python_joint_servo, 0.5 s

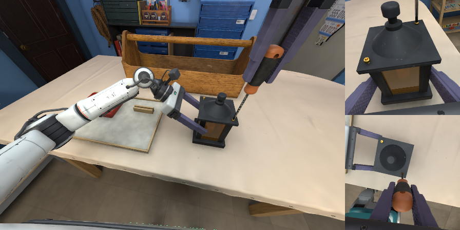R joints 151 30 -122 92 -40 96 52, 395 -167 296, -1 0 -100, -5 -100 0, 33. L joints 64 24 -62 93 -78 64 -42, 451 -93 84, -11 -81 -57, -99 14 0, 102. Torso joints 397. Base. Camera 150 5 417, 69 4 -72, 6 -100 0
right.servo_j([2.642, 0.525, -2.124, 1.600, -0.695, 1.678, 0.908])
right.gripper.move(0.033)
left.servo_j([1.119, 0.427, -1.074, 1.616, -1.368, 1.114, -0.740])
left.gripper.move(0.102)
torso.move(0.397)
base.move(0.000, 0.000, 0.000)

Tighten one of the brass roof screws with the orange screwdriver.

right.servo_j([2.639, 0.523, -2.101, 1.569, -0.697, 1.711, 0.851])
right.gripper.move(0.000)
left.servo_j([1.120, 0.427, -1.074, 1.617, -1.367, 1.114, -0.740])
left.gripper.move(0.088)
